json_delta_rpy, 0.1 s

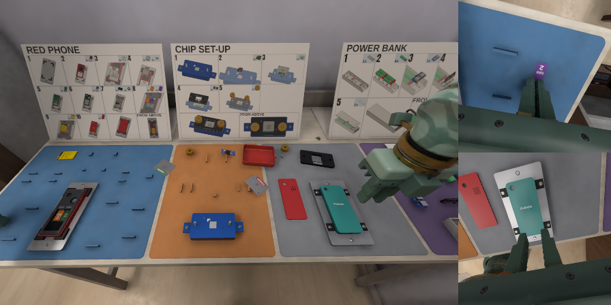R 360 -289 114, 0 0 -100, 2 -100 0, 21. L 348 555 13, 6 0 -100, 0 100 0, 3. Base. Head 0 48. Camera 173 0 451, 67 0 -74, 0 -100 0

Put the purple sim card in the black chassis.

{"left": {"position": {"x": -1.8, "y": 0.0, "z": -1.0}, "grip": 0.06}}
